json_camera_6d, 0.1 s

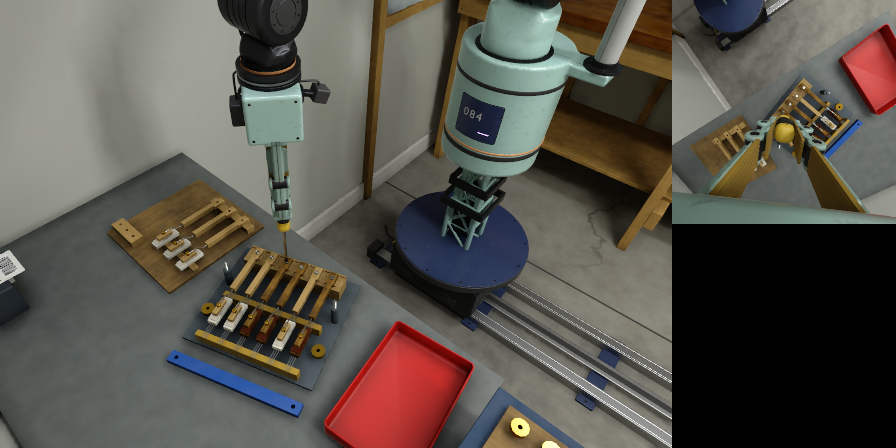R -98 -42 820, -2 70 72, 16 71 -68, 31. Base. Camera 785, 1 -70 -72
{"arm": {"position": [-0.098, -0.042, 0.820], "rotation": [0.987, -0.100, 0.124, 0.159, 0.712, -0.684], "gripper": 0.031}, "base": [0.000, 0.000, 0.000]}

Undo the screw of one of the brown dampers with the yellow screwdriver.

{"arm": {"position": [-0.097, -0.041, 0.820], "rotation": [0.882, -0.329, 0.338, 0.471, 0.631, -0.616], "gripper": 0.022}, "base": [0.000, 0.000, 0.000]}
